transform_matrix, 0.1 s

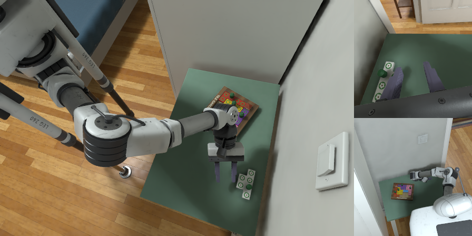R 820 -35 847, 32 -68 -66, -90 -43 1, 40. Camera 810 -165 1577, -30 33 -90, 89 44 -13
matrix: 0.291 -0.901 0.323 0.820 -0.593 -0.435 -0.678 -0.035 0.751 0.005 -0.660 0.847; gripper: 0.040

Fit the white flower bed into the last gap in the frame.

matrix: 0.293 -0.899 0.327 0.822 -0.591 -0.439 -0.677 -0.034 0.752 0.006 -0.660 0.847
